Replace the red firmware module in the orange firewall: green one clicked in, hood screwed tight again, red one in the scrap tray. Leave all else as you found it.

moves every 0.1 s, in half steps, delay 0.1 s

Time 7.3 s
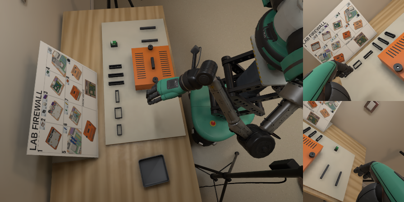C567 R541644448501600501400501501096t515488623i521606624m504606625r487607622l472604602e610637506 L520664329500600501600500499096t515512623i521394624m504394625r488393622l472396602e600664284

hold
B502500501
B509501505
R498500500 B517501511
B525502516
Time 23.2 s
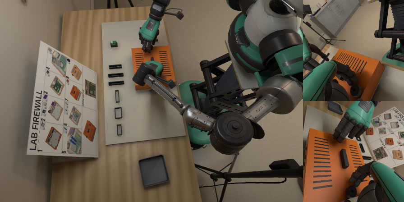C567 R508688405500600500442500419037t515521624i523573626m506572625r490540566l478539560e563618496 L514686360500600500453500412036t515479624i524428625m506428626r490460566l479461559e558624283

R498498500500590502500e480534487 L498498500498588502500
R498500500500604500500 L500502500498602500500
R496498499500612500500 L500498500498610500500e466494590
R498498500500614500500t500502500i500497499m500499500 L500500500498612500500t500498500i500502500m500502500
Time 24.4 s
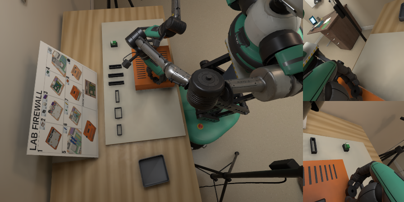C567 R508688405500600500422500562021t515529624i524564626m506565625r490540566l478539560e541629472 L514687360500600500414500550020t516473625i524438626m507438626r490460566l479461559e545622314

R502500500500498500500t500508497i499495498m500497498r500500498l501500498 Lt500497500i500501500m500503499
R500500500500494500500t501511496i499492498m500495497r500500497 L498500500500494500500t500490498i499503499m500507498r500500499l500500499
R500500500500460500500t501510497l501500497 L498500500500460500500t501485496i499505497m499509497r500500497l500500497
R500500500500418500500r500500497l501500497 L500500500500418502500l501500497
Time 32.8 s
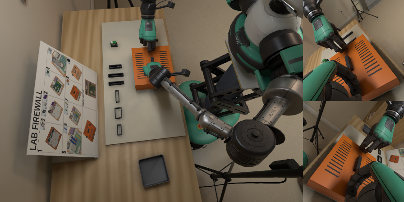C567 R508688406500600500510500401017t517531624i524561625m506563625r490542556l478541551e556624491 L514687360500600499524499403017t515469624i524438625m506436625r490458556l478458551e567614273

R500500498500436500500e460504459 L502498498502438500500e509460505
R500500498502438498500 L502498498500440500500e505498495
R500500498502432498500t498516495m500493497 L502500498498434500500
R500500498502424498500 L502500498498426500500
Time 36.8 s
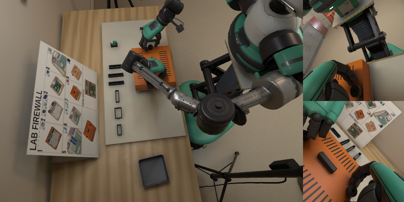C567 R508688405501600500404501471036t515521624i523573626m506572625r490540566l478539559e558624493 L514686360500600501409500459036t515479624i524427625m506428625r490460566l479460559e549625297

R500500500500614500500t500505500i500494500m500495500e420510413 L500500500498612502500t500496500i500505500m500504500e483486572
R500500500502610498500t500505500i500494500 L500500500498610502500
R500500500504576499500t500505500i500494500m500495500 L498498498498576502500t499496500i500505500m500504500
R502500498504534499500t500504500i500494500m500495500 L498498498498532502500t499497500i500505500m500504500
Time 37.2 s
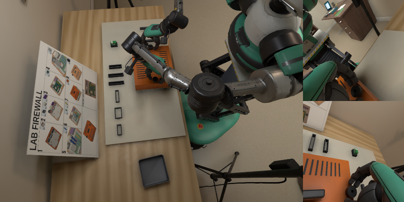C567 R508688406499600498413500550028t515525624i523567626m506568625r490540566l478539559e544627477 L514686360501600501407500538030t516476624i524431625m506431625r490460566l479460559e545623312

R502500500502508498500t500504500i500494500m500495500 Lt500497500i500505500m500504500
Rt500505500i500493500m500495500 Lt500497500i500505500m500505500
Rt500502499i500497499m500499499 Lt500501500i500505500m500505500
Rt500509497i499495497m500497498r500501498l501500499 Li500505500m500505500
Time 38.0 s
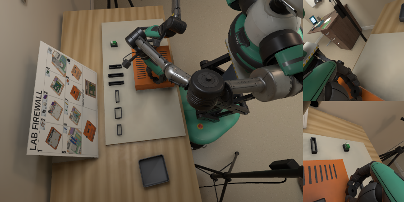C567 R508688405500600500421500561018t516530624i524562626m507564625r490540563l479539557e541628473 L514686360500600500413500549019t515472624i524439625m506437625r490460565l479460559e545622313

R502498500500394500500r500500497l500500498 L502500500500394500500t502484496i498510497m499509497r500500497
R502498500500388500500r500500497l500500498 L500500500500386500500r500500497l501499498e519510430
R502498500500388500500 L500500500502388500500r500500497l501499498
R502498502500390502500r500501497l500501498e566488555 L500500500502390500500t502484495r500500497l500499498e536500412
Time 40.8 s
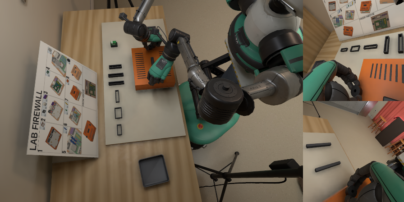C567 R508688406500600499575501566018t516530624i524562625m506563625r490543556l478542551e533620454 L513686360500600501564500577018t515472624i525439626m506438625r490457556l478458551e550611300

R502500498502506500500t500498500i499502500m500502500 L502500498500508500500t499501500i499498500m500498500
R502500498500540500500t500498500i500502500m500502500 L502500498500542500500t499502500i499498500m500497500
R502500498500582500500t500496500i500505500m500504500e507508523 L500498500500584498500t500504500i499496500m500495500e532478440
R502500500500606500500t499493500i500509500m500506500r500498503l500499501 L502498500500608498500t500507500i500490499m500492500r500501502l500501501
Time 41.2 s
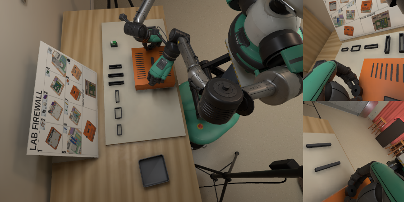C567 R508688405500600500581500559023t516527624i524564626m506565625r490542556l478542551e533621454 L514686359500600500571500570023t515473624i524436626m506436625r490457556l478458551e550611298

R500498500500612500500t499495500i500507500m501506500r500499506l501498505 L502498502502614500500t500505500r500502506l501502505e554484413
R502498502498614500500r500499505l500498504e527508571 L502500500504614501500t500502500i500496499r500502504l501502504
R500498502498612500500l501498506 L502498500502614500500r500502506l501501506
R500496502498600502500r500500502e541494575 L502492500502602502500i500501500r500501505
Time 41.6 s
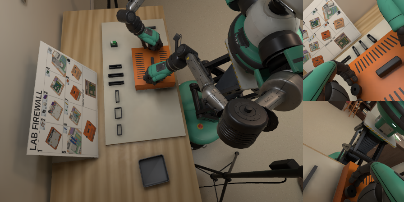C567 R508688405500600501599500483036t515521624i524572626m506572625r490540561l478540555e537624464 L514687359501600499600499498037t515479624i524427625m506428625r490459560l478460554e561607282

R502502502498586500500r500500502l501499504 L502500500504588501500l500500504
R500498500498578500500r500500502e522502540 L500498500504578501500r500500502e522476487
R500498500498572500500r500500502l500500501 L496498499504570503500r500500501
R502498502498566502500r500500502e525498534 L496496499502564502500e505506493
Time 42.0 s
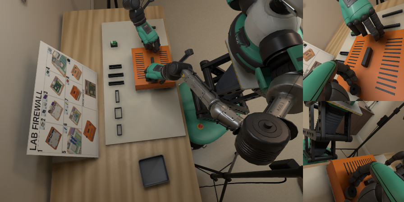C567 R508688405501600501567500426036t515521624i524572626m507572625r490540564l479539559e544623478 L514687360501600499577498436036t515479624i524428625m506428625r490460565l478461559e568605274

R502498502498560502500r500500502 L498498500502562500500
R500498500498562502500 L498498498502562500500
R500498500498570502500 L498500498502570500500
R502498500500578502500e543484537 L500500500500580500500
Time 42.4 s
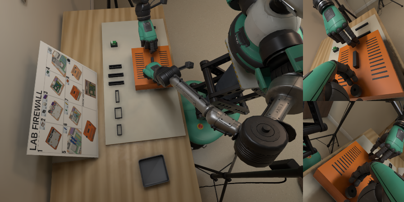C567 R508688406500600500526500403036t515521624i524572626m507572625r490540566l479539559e553622488 L514686360500600499540499408036t515479624i524428625m506428625r490460566l478461559e568610273

R502498500500580502500 L500500502500582500500
R502498500498578500500 L500500502502578500500
R502500500498576500500 L500500500502576500500
R502500498500576500500 L500500500500576500500e460514550
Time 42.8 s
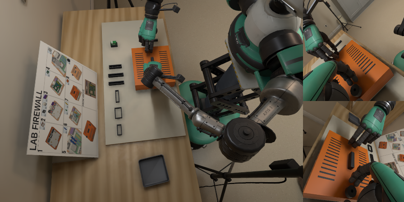C567 R508688406500600501469500405036t515521624i524572626m507572625r490540566l479539559e561619494 L514686360500600500483500401036t515479624i524428625m506428625r490460566l478461559e563621277

R502498498500576500500e507514505 L500500500498578500500
R500498498498578500500e500532502 L500500500498580500500
R498500500500590500500e483542491 L500500500500588500500
R498500500500604500500 L498502500500600502500
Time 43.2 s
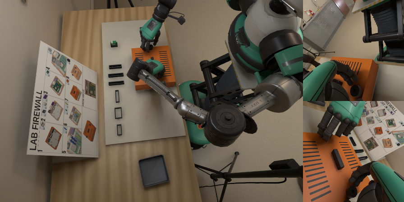C567 R508688405501600500424501435036t515521624i524572626m507572625r490540566l479539559e563622496 L514686360500600500432500426036t515479624i524428625m506428625r490460566l478461559e554623288

R498498500500612502500 L498500500498610502500e464498590
R498498500500612502500i500498499 L500500500498612502500t500501500i500499500
R498500500500612500500t500505500i500494499m500496500 L500498500498612502500t500496500i500504500m501505500e478486576
R500500500502614498500i500495500 L500500500498612502500
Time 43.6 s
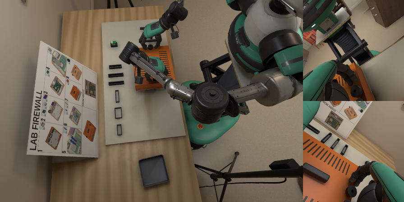C567 R508688406500600499400500508036t515521624i524572625m507572625r490540566l479539559e552627487 L514686360500600501400500494036t515479624i524427625m506428625r490460566l478461559e547624305

R502500498504586499500i500496500m500496500 L498498498496584501500m500505500
R502500498504540499500t500504500i500496500m500496500 L498500498496540501500t500497500i500504500m500505500
R502500500502510498500i500495500m500496500 L498500500498512502500t500497500m500505500
Rt499504500m500496500 L500500500i500504500m500505500
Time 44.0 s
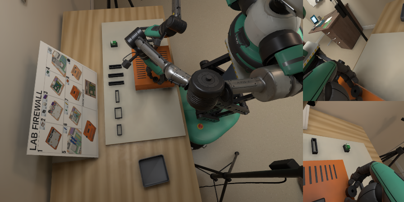C567 R508688405499600500421500562025t516526624i524566625m507567625r490540566l479539559e542631473 L514686360501600500413500550027t515475624i524432625m506434625r490460566l478461559e545622313

Rt499504500m500496500 Lt500497500i500504500m500505500
Rt500499500i500501500m500495500 L500500498500498500500t500502500i500504500m499500500
R500500498500496500500t500504499i499497499m500498499 L500500500500496500500i500504500
R500500498500468500500t501511497i499493498m499496498r500500497l500501498 L500500500500468502500i500504500m500499499e502500490
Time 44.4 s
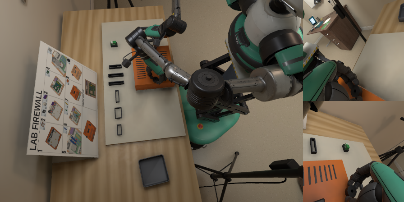C567 R508688406500600500422500562021t515528625i524564626m507564626r490540566l479539559e542631473 L514686360500600500414500551021t515474624i524437625m506438626r490460566l478461559e545622314

R502500500500424500500t502517495i498490498m499493497l501500497 L500500500500424502500t500499500i500500501m500501499
R502500500502396500500t501514496i499492498m500494498r500500497l501500497e562478583 L500500498500396500500t500493499i499502499m500504499r500500499l501500499e512510449
R502498500502388500500t501511497i499494498m500495498r500500497l501501497 L500500500500388500500t501486497i499505498m500507498r500500497l500500497
R502500500500388500500t500512497i499493498r500500497l501500498 L500498500500388500500t501483496i499507497m500509497l501500497e527504419
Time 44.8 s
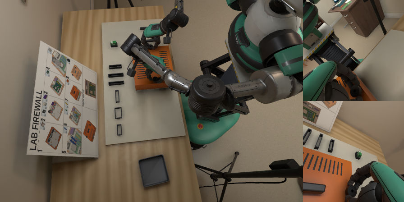C567 R508688405500600500402500520018t516530624i524563626m506563625r490540563l479539557e549628483 L514686360500600500400500507021t515473624i524439626m506436625r490460566l479461559e546623308

R502500500500386500500t500514495i498492497m500494497r500500497l500500498 L500500500502386500500t501486496m500510496r500500497
R502500500500394500500t500515495r500500497l500500498e551482538 L500498500502394500500t501486496i499507498m499511496r500500497l501499498e542496409
R500500500498408500500m500493497l500500498 L498498498502408500500l500500498
R500500500498418500500t500514496r500501498l500501498 L498498498502416502500r500500497l500500498
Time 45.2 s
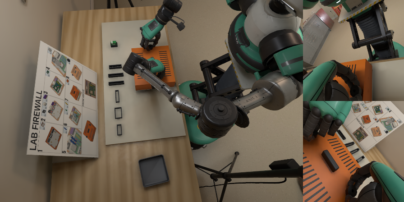C567 R508688406500600502418501443017t516531624i524563625m506564625r491540560l479539554e562625496 L514686360500600499426500432017t515470624i524440625m506437625r490460562l479460556e553624291

R498500502498420500500 L498498498502420502500l500500498e544484438
R498500500500420500500 L498498498502420502500r500499497l500499498
R498500500500420500500r499501499l500501499 L498498498502420502500
R498500500500420500500 L498498498502420502500l500499498e538466461
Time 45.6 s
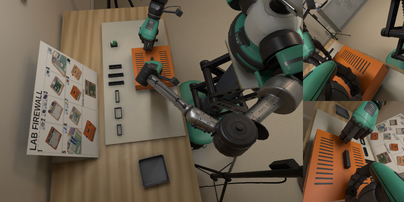C567 R508688406500600501464501407017t516530624i523563625m506563624r491541558l479540552e562624495 L514686360500600499477500403017t516470624i524440625m506437626r490460559l479460553e561621278

R500500500500418500500 L498498498500420502500r499499499e530440478
R500500498500420500500r500501499l500501499 L498498498500422500500
R500500498500428500500 L498496498500428500500
R500500498502436500500e460502459 L501496496500436502500r500499499l500499499e509448507
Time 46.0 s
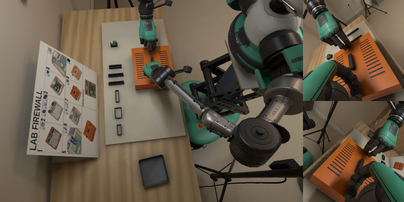C567 R508688406500600500521500402017t516530624i523562625m506563624r490542557l478542551e554626489 L514686360501600500535499406017t516470624i524440625m506437626r490459557l478459552e568611273

R500500498502438500500 L503498496500440502500e506480501
R500500498502434500500 L503498496500436500500e501512494
R500500498502426498500t498515495i499492498m501495498r500501500 L503498496498428500500
R500500498504420501500 L500498498498422502500
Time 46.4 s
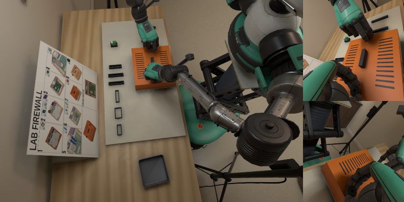C567 R508688406499600499563499423017t516530624i523562625m506562624r490542556l478542551e547627481 L514686360501600500574500433017t516470624i524439625m505436626r490458556l478458551e569606273

R500500498504408501500e456490428 L500498498498410502500e466506533
R502500498504396501500 L503498496498396502500
R502500498504388501500e464486421 L501498496498390500500e440500576
R502500498504386501500 L501498496496388499500t499487496i498509497m500512495r500499500
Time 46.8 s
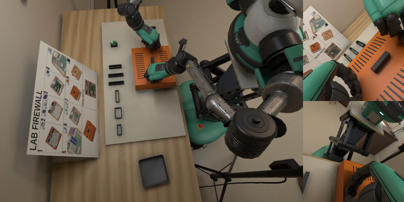C567 R508688406500600499597500478017t516530624i524562625m506563624r490543556l478542551e538626467 L513686360500600501600500492017t516470624i524439625m505437626r490458556l478458551e562609280

R502500498504386501500e479468438 L502498498496386499500e443512592
R502500498504388501500t498513496i499493498e486456449 L502498498498388500500t498488496i498507497m500509496
R502500498504420501500t499506498i499497499m500498499 L504498499498422500500t499494498i499503499m500504498
Rt500499500i500501500m500501500 Lt501500500i500499500m500499500r500501500
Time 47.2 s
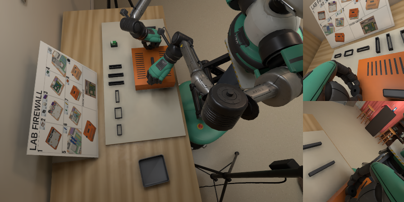C567 R508688406500600499583500556017t516530624i524562625m507563624r490543556l478542551e533620454 L513686360500600501573499568017t516471624i524440625m506438625r490457556l478458551e551611297

Rt500499500m500501500 L504498499498498500500t501501500i500499500m500499500
R502500498502504502500t500498500i500501500m500502500 L502498498498506500500t500502500i500498500m500499500
R502500500500536502500t500498500i500502500m500503500e501500506 L502498498500538500500t499502500i500498500m500498500
R500500500500580500500t500496500i500504500m500504500 L500498498502580500500t500504500i500497500m500496500
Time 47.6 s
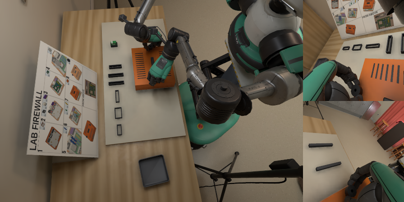C567 R508688405500600500574500567021t516528624i524564625m506564624r490543556l478542551e533620453 L514686360500600500564500577021t518472624i524437625m506436626r490458556l478458551e549612300

R500498502500606500500t499494501i499508500m500506501r500498503l500498504e510510540 L502498498502606500500t499507501i500490500m500492500r500501504l500502503e547478418
R502500502500612500500t499495500i499506500m500505501r500497504l500499503 L502500500500614500500i499492500l500501503
R500498502500612500500r500498506l501498506e528504569 L502498502502614500500t498502500r500501507l501502506e562492414
R500498502498612500500t500499500i500501500m500502500l500500503 L502496502502614500500l501501503
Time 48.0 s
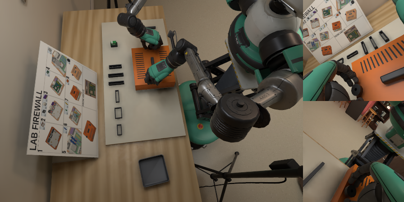C567 R508688405500600500600500506033t515522624i524571625m506570625r490541559l478541553e535621460 L514686359501600499598499520035t517479625i524429625m506429626r490459559l478459553e557609286

R500496502498604500500r500500502l500500503 L504496501504606503500t499500500m501500500r500501504l501502503e554494442
R502498502498590500500r500500502l500500502 L502498500504592503500r500500502l501501503e536484465
R500498502498580500500r500500502 L500498500504582501500r500500502
R500500502498574500500r500500502 L498496500502574500500
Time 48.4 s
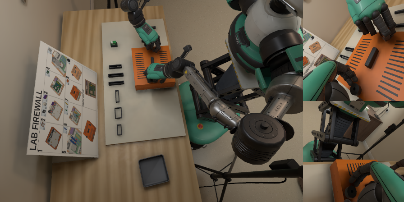C567 R508688405500600500577500436036t515521624i524572625m507572625r490540563l478540557e543622475 L514686360501600499585499448036t515479624i523428625m506428626r490460564l479461557e568607274

R502502502500568500500r500500502l500500501e541494551 L496498499502566502500l500500501
R502498500500562502500 L496498499502562502500e500540488
R500498500498564502500 L498500498502564500500
R500498500498572500500l501499501e544490541 L499500496502572500500
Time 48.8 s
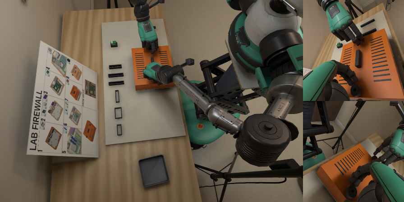C567 R508688405500600501536501407036t515521624i524572625m507572625r490540565l478540559e551621485 L514686360500600499550499413036t515479625i523428625m507428626r490460566l479461559e569608273

R500498502500578500500 L498498500502580500500
R502498502500580502500 L502500502502582500500
R502500500500578500500 L502502502502580500500
R502498498498576500500 L500500502500576500500e461520544
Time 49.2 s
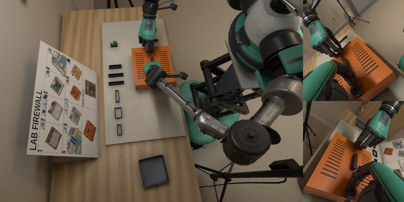C567 R508688406500600501482501402036t515521624i524572625m507572625r490540566l479539560e559619493 L514686360500600500496500400036t515479625i523428625m507428626r490460566l479461559e564620275

R502500498498574500500 L498500500500576500500
R502500498498576500500e509520507 L498500500500576500500
R500498498500576500500e499538504 L500500500498576500500
R498498500500588500500e481540489 L500500500498586502500e458500572
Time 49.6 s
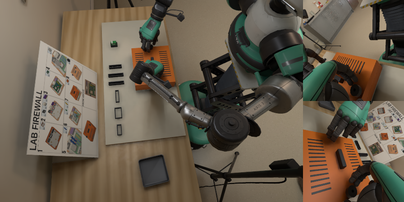C567 R508688405501600500433500426036t515521624i524572625m507572625r490540566l479539560e563619496 L514686360500600501443501418036t515479625i523428625m507428626r490460566l479461559e556624285

R498498500500602500500 L500498500498600502500
R498498500500610502500 L500498500498610500500e464496590
R498500500502612500500t500501500i500499500 L500500500498612500500t500499500m500501500
R498500500502614500500t500505500i500495500m500495500 L498500500498612502500t500494500i500505500m500506500e480488574
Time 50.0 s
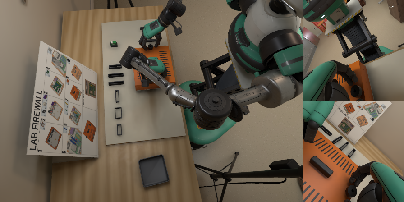C567 R508688406500600499401500487036t515521624i524572625m507572625r490540566l479539560e556625490 L514686360500600501403501474036t515479625i523428625m507428626r490460566l479461559e548624301

R500500498502614500500 L498500500498612502500
R502500498502586498500t500505500i500495500m500495500 L498498498498584502500t500495500i500505500m500506500
R502502498502540498500t500504500i500495500m500495500e476506462 L500500498498540502500t500495500i500505500m500506500
R502500500502510498500t500504500i500495500m500495500 Lt500498500i500505500m500506500
